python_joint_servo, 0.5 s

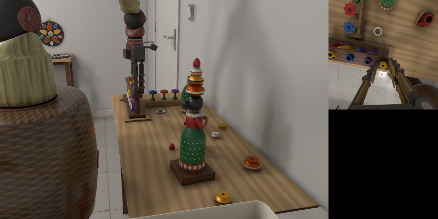R joints -52 17 37 93 0 33 -143, 358 425 137, 0 0 -100, 25 -97 0, 36. Torso joints 257. Camera 238 -721 450, 19 92 -34, 98 -20 1
arm.servo_j([-0.911, 0.290, 0.652, 1.619, 0.006, 0.576, -2.490])
arm.gripper.move(0.036)
torso.move(0.257)

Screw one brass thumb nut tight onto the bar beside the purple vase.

arm.servo_j([-0.912, 0.291, 0.651, 1.617, -0.002, 0.579, -2.910])
arm.gripper.move(0.000)
